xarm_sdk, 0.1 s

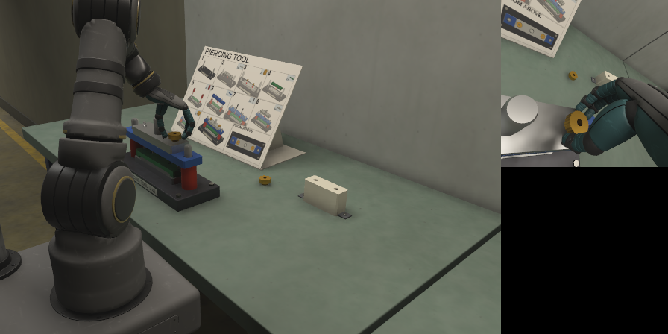R 373 298 148, 0 0 -100, 82 -58 0, 32, tips 15 17 105, 20 62 106, 5 62 105. Base. Camera -139 -573 500, 60 70 -40, 77 -64 2
arm.set_servo_cartesian([373.1, 298.0, 147.6, -179.9, 0.2, 54.9])
arm.set_gripper_position(341)
arm.move_thumb(14.7, 17.2, 104.7)
arm.move_index(20.1, 62.4, 106.0)
arm.move_middle(4.6, 61.7, 105.2)
base.move(0.0, 0.0, 0.0)

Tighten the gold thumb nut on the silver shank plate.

arm.set_servo_cartesian([371.4, 298.2, 148.1, -180.0, 0.3, 88.9])
arm.set_gripper_position(355)
arm.move_thumb(13.8, 16.0, 104.7)
arm.move_index(20.1, 63.3, 105.9)
arm.move_middle(5.6, 61.7, 105.2)
base.move(0.1, -0.1, 0.0)
